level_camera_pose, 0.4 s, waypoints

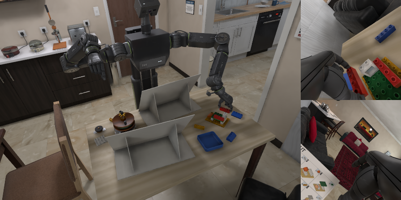R -249 366 736, 13 94 -31, 36 -34 -87, 55, tips 13 -7 104, 13 85 105, 5 36 62, -8 33 55, -18 33 50. L 417 735 898, 6 100 6, -76 0 65, 39, tips 12 -4 105, 12 -74 105, 5 -37 53, -8 -36 47, -18 -35 42. Base. Camera 817, -5 57 82, 100 8 0
R438592434513594469536466413055t500500500i500500500m500500500r500500500l500500500 L604684474506600506424500565039t500500500i500500500m500500500r500500500l500500500 B500500500

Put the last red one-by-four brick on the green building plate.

R438591434513594469536466413055t499501500r500500499 L604688474506600506423501564024t502474497i503524497l501501501
